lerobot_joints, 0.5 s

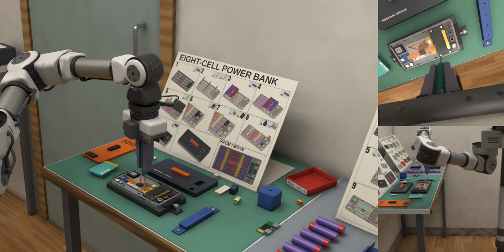R joints -62 104 68 126 66 98 104, 591 -27 960, 0 0 -100, 13 -99 0, 14. Torso joints 538. Base. Camera 132 -912 1466, 51 77 -38, 84 -53 3
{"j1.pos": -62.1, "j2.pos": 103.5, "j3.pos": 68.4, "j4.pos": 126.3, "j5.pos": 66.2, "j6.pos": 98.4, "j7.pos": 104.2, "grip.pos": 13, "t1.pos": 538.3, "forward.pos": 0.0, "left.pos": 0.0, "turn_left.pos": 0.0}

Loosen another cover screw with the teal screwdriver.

{"j1.pos": -62.1, "j2.pos": 103.4, "j3.pos": 68.5, "j4.pos": 126.4, "j5.pos": 66.4, "j6.pos": 98.4, "j7.pos": 117.0, "grip.pos": 0, "t1.pos": 537.8, "forward.pos": 0.1, "left.pos": 0.0, "turn_left.pos": 0.0}
